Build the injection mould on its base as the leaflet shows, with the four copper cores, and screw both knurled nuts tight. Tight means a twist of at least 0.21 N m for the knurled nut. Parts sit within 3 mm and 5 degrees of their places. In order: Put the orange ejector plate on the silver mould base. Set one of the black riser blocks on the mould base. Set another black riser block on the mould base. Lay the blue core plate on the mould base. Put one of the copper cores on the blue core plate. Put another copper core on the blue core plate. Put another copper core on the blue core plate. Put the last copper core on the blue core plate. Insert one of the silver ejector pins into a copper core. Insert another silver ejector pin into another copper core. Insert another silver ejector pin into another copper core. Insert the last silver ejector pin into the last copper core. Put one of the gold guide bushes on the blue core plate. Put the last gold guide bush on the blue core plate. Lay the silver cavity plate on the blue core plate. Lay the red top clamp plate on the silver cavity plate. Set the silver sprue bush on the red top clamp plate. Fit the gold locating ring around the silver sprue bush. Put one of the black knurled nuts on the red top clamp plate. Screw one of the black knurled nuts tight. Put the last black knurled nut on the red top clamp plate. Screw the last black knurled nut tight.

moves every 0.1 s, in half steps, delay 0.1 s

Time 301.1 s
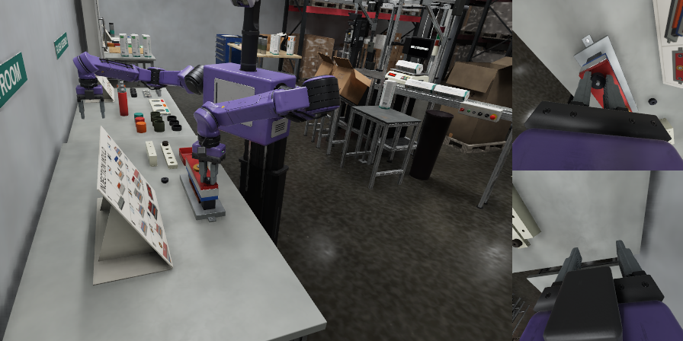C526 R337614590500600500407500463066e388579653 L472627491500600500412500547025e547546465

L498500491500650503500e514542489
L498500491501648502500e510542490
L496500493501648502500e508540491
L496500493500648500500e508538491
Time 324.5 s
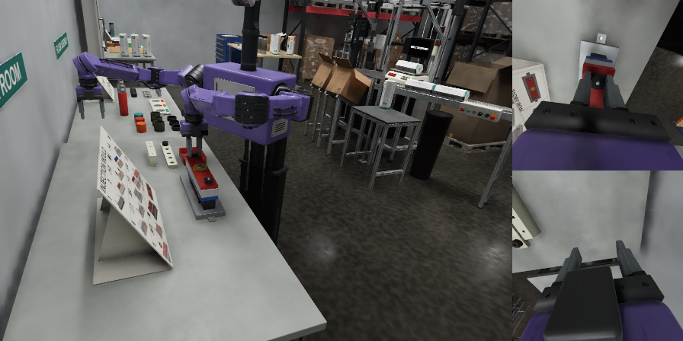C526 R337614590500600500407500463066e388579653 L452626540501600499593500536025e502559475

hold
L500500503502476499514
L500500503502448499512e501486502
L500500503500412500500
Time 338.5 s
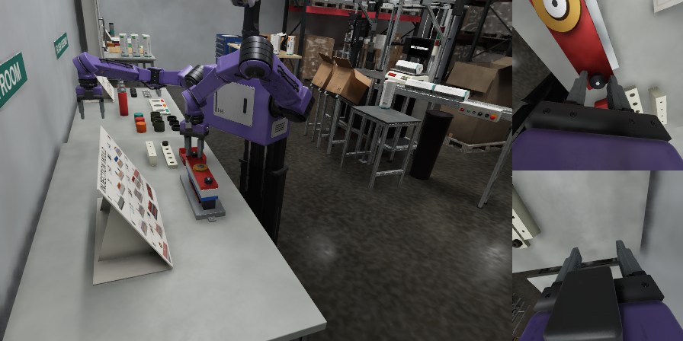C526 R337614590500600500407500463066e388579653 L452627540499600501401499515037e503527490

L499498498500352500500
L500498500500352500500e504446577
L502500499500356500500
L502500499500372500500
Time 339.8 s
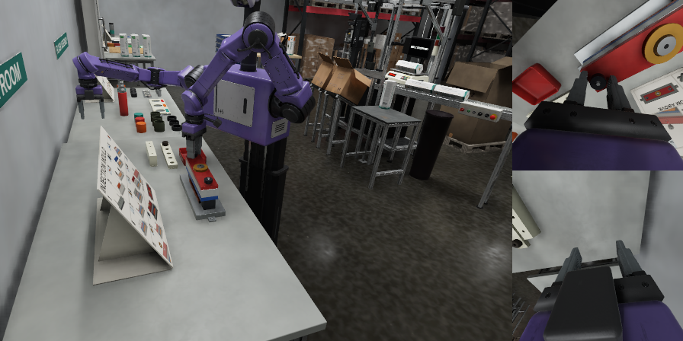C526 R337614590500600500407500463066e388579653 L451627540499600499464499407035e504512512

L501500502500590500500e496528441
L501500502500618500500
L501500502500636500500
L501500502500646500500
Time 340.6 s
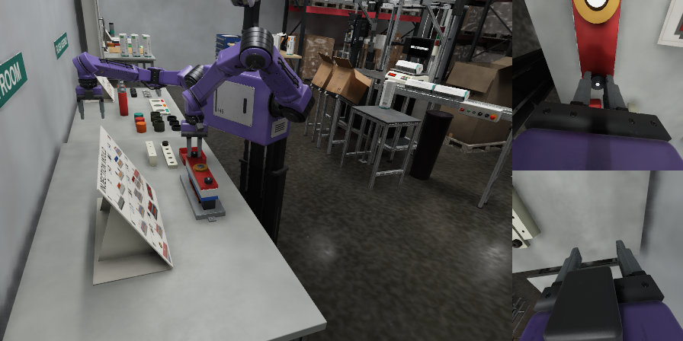C526 R337614590500600500407500463066e388579653 L452627540499600500400499502025e503526491

L501500502502652499500e499574439
L501500502501652502500
L501500502503650500500
L501500502503650500500e498576457
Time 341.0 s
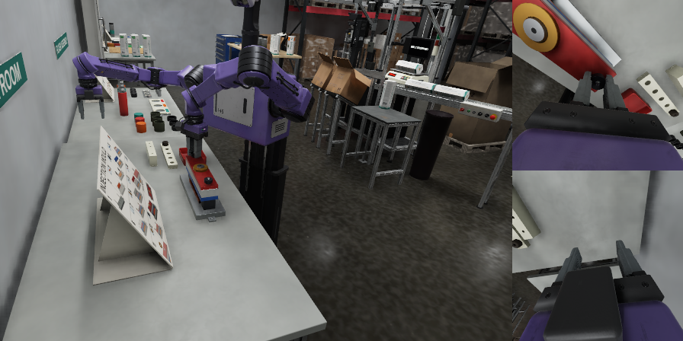C526 R337614590500600500407500463066e388579653 L452627540500600500432500573025e502536483

L501500502503650500500
L501500502502650499500e498576466
L501500502502652499500
L501500502502652499500
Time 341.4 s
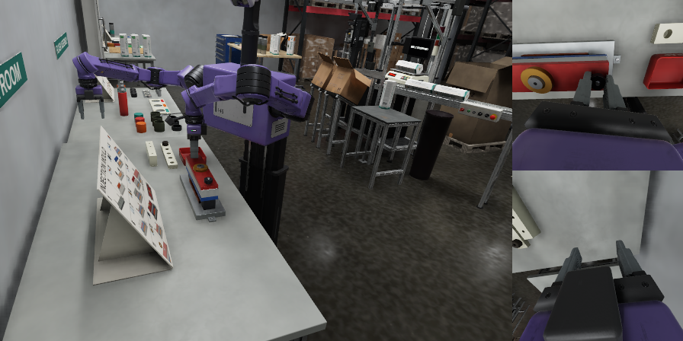C526 R337614590500600500407500463066e388579653 L452627540501600500503500600025e502547478

L500500503503652500500e499568480
L500500503503648500500e500570482
L500500503502630499500
L500500503502608499500
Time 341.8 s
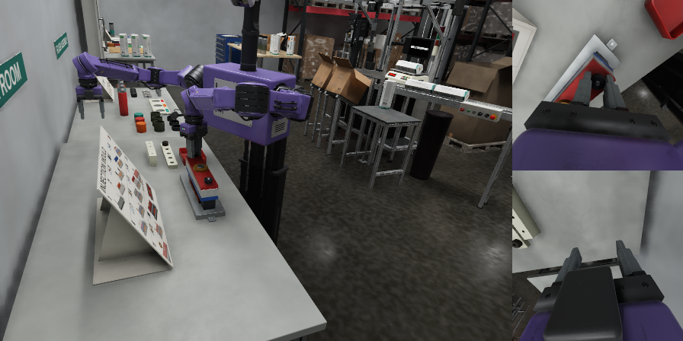C526 R337614589500600500407500463066e388579653 L452627540501600499573500568025e502556475

L500500503502572499500
hold
hold
hold
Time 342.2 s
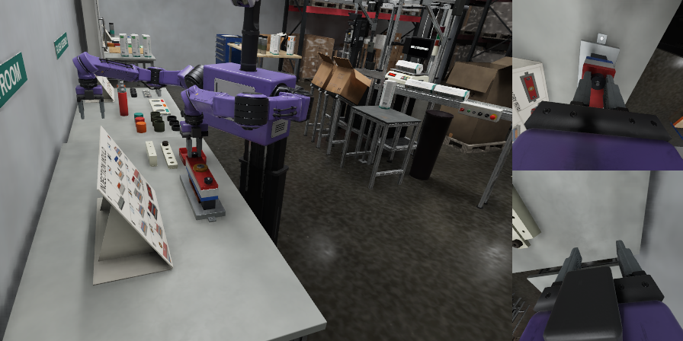C526 R337614589500600500407500463066e388579653 L452627540501600499593500536025e502560475

hold
hold
L501500502502476499515e502500499
L501500502502448499512
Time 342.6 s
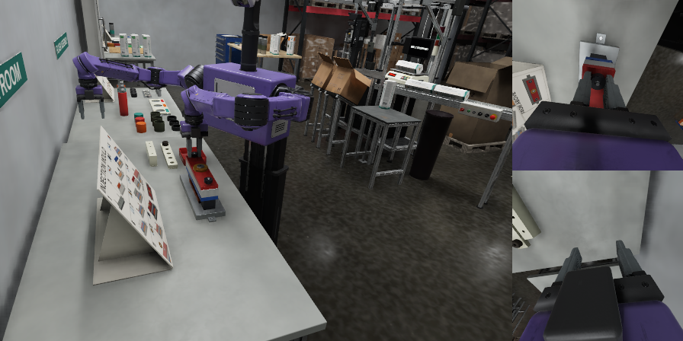C526 R337614590500600500407500463066e388579653 L452627540501600499594500534027e502560475

L501500502500412500500
L500500500500384500500e500452510
L500500500500366500500
L500498500500356500500e503440516
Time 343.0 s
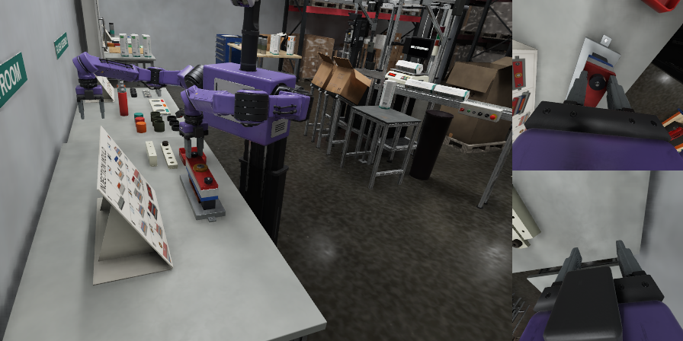C526 R337614590500600500407500463066e388579653 L452627540501600500576499564037e502556475

L500498500500354500500
L500498500500352500500e502436522
L500500500500352500500
L500500500500352500500e501436530
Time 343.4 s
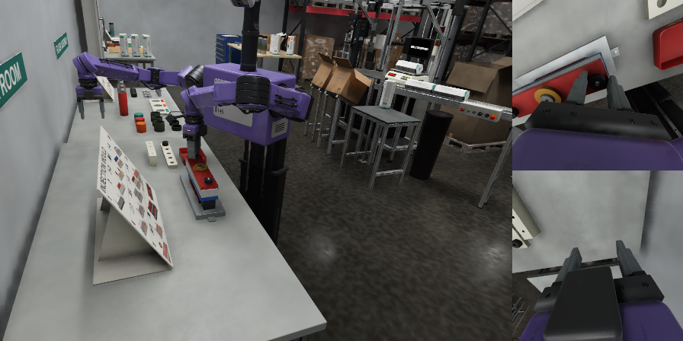C526 R337614590500600500407500463066e388579653 L452627540501600501501499600037e502544479

L500500500500352500500
L500498500500352500500e503434539
L500498500500352500500
L500500500500352500500e501434548
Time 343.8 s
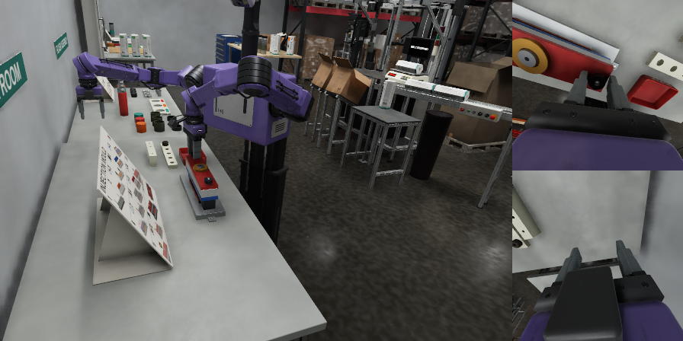C526 R337614590500600500407500463066e388579653 L452627540500600501431499572037e503534485

L500500500500352500500
L500500500500352500500
L500498500500352500500e502436566
L500498497500352500500
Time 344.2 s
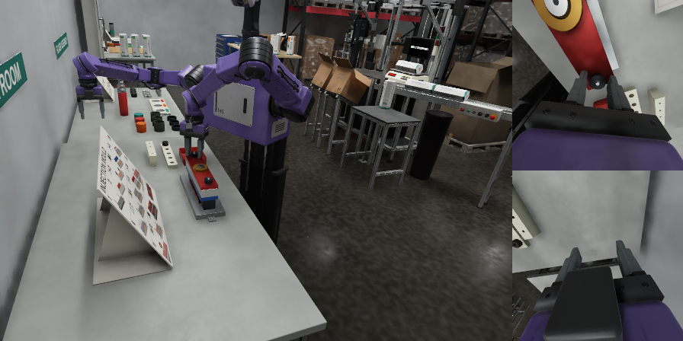C526 R337614590500600500407500463066e388579653 L452627540499600501401499512037e503526491

L500498497500352500500
L500500497500356500500
L500500500500372500500e502458571
L500500500500396500500
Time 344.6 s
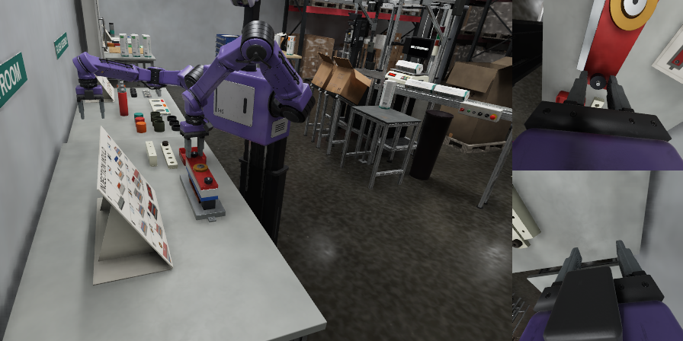C526 R337614590500600500407500463066e388579653 L452627540499600500426499432037e503515505

L500500500500430500500
hold
hold
hold
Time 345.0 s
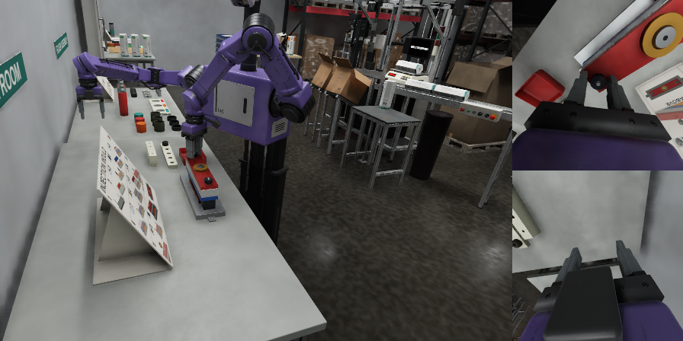C526 R337614590500600500407500463066e388579653 L451627540499600499456499410037e503513510

hold
hold
L500498500500524500463
L500498500500550500500
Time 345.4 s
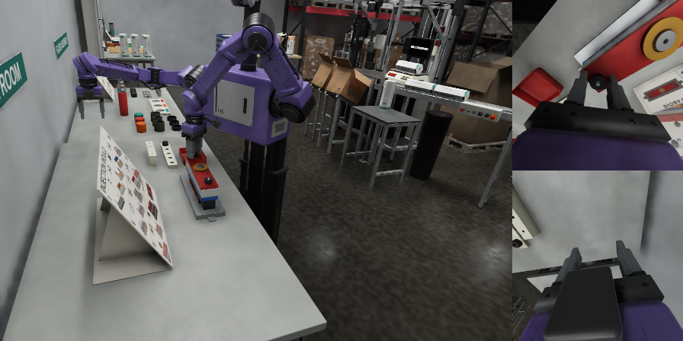C526 R337614590500600500407500463066e388579653 L452627540499600499456499410037e503513510

L500500500500588500500
L501500502500616500500
L501500502500634500500e497552422
L501500502500642500500
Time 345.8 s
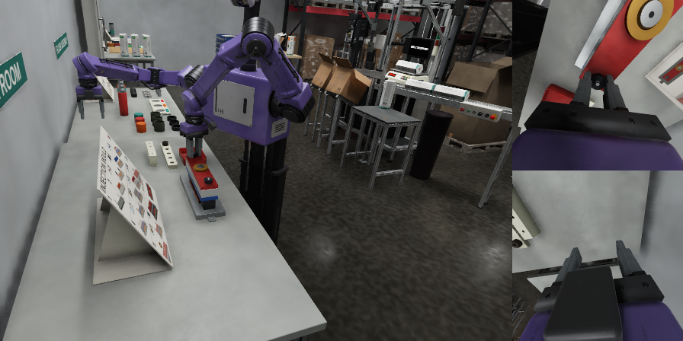C526 R337614590500600500407500463066e388579653 L451627540499600500418499443025e503517502

L501500502500644500500
L501500502500646500500
L501500502502646499500e497570430
L501500502502648499500
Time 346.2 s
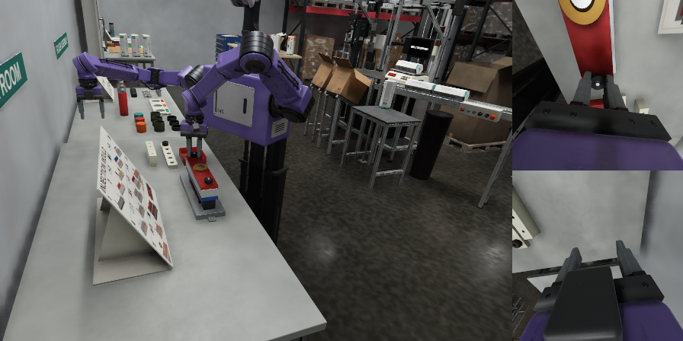C526 R337614590500600500407500463066e388579653 L452627540499600500401499516025e503526491

L500500500502648499500
L500500500503648500500e499574449
L500500500501646502500
L500500500501646502500e500574459
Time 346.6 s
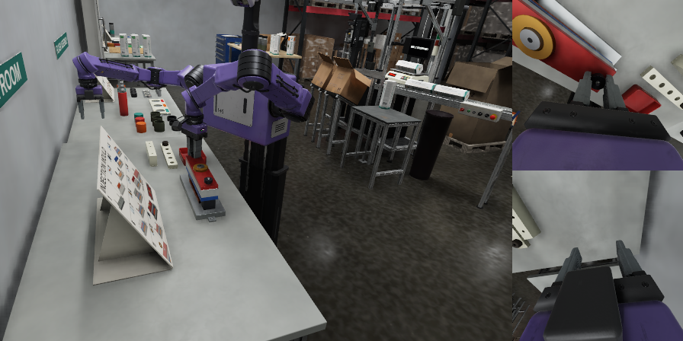C526 R337614590500600500407500463066e388579653 L452627540500600500433500575025e502534484

L500500500501646502500
L498500501503646500500e499574467
L500500503502646499500
L500500503502646499500e500570474
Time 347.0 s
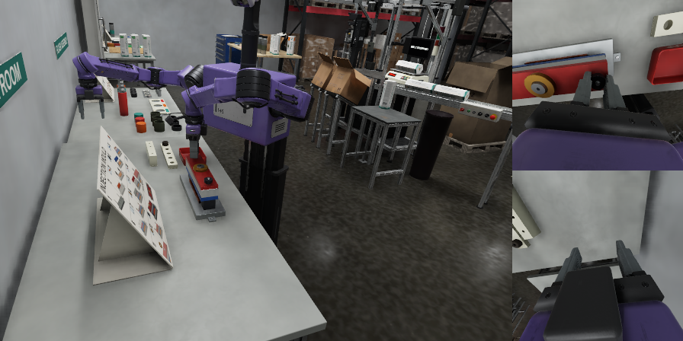C526 R337614590500600500407500463066e388579653 L452627540501600500504500600025e502545479

L500500503502648499500
L500500503502644499500
L500500503502628499500e500558487
L500500503502604499500
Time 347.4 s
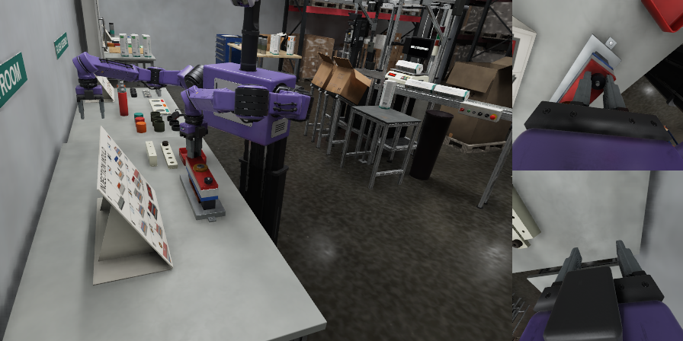C526 R337614589500600500407500463066e388579653 L452627540501600499577500563025e502556475

L500500503502570499500
hold
hold
hold
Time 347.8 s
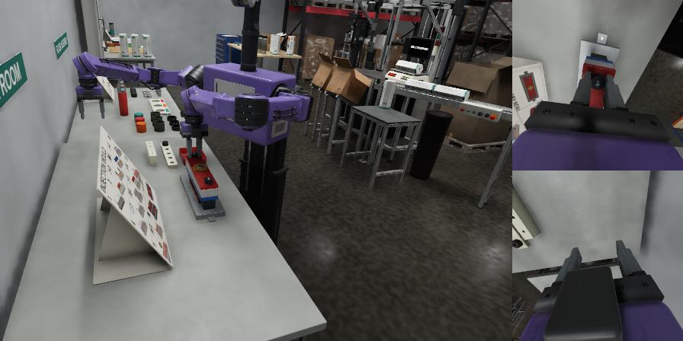C526 R337614590500600500407500463066e388579653 L452627540501600499593500537025e502560475

hold
hold
L500500503502476499515
L500500503502448499512
L500500503502412499500e501466504
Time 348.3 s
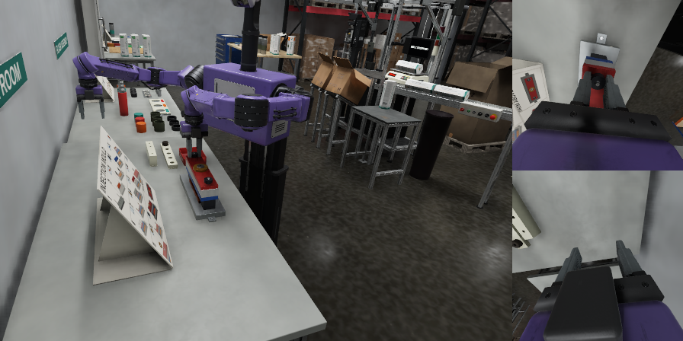C526 R337614590500600500407500463066e388579653 L452627540501600499591499541040e502559475

L501500502500384500500
L503500500500366500500e502448512
L503500500500356500500
L500500500500354500500e504438517
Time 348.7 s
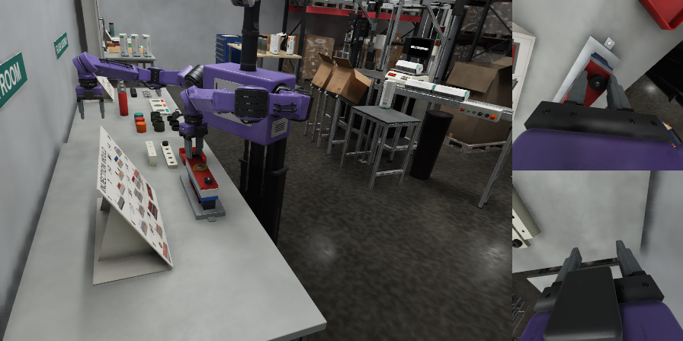C526 R337614590500600500407500463066e388579653 L452627540501600500561499579037e502554476

L500500500500352500500
L500498500500352500500e503436526
L500498500500352500500
L500498500500352500500e501436533
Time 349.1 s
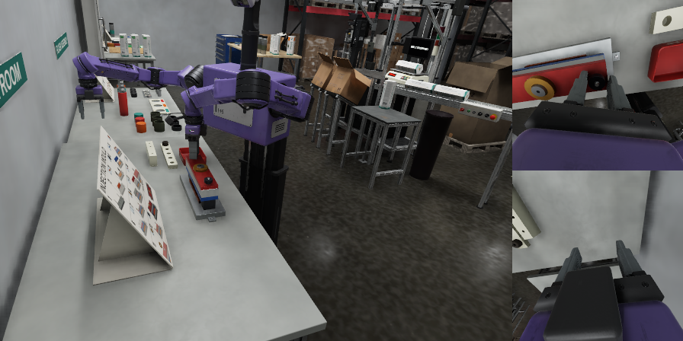C526 R337614590500600500407500463066e388579653 L452627540501600501489499599037e502544479

L500500500500352500500
L500500500500352500500e502434543
L500500500500352500500
L499498498500352500500e503434554
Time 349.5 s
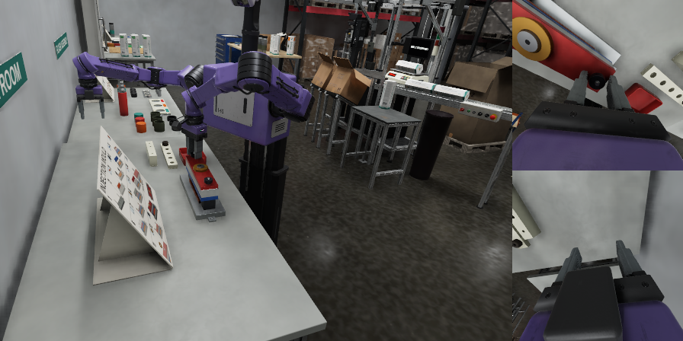C526 R337614590500600500407500463066e388579653 L452627540500600501416499555037e503532486

L499498498500352500500
L500498497500354500500e501438564
L502500499500354500500
L502500499500354500500
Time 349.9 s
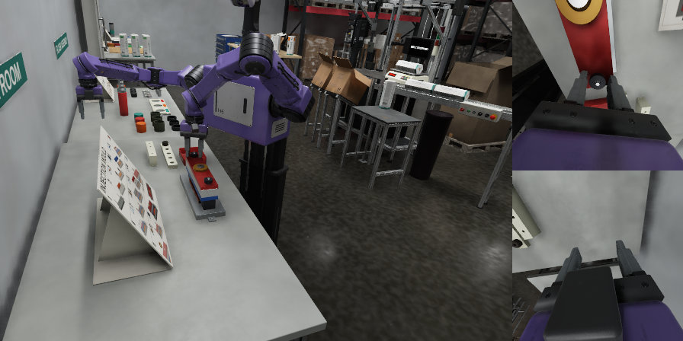C526 R337614590500600500407500463066e388579653 L451627540499600501402499481037e503521496

L500500500500356500500e503448578
L500500500500372500500
L499500498500394500500
L499498498500430500500
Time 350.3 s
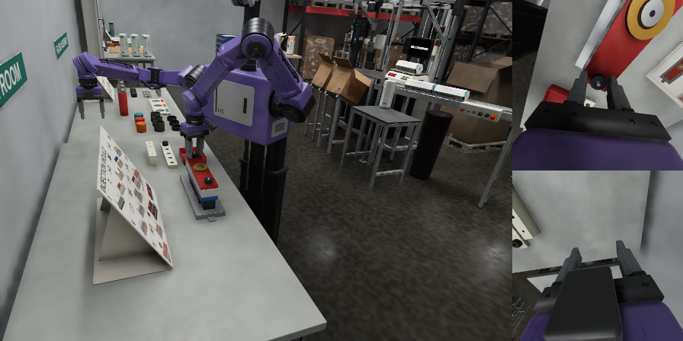C526 R337614590500600500407500463066e388579653 L452627540499600500440499420037e503514507

hold
L502500499
hold
L500500500500498500500
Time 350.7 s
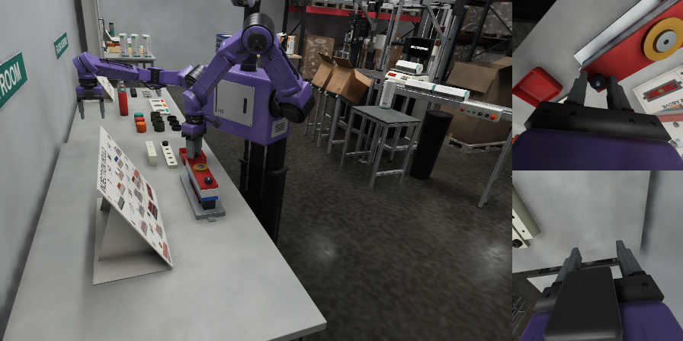C526 R337614590500600500407500463066e388579653 L451627540499600499460499408037e503513510

L500500500
hold
L500500500500504500463
L500500500500524500500
L500500500500548500500
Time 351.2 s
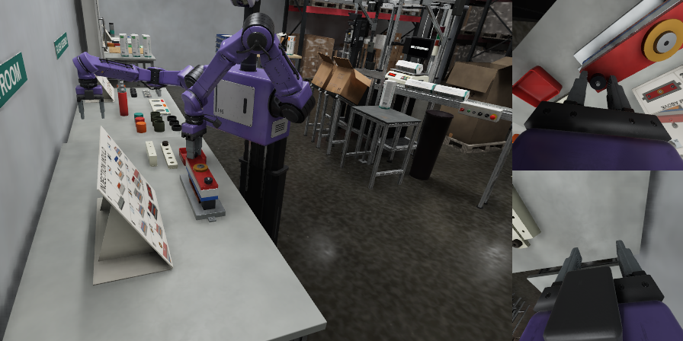C526 R337614590500600500407500463066e388579653 L451627540499600499460499408036e503513510

L501500502500582500500
L501500502500610500500e497540430
L501500502500628500500
L501500502500638500500
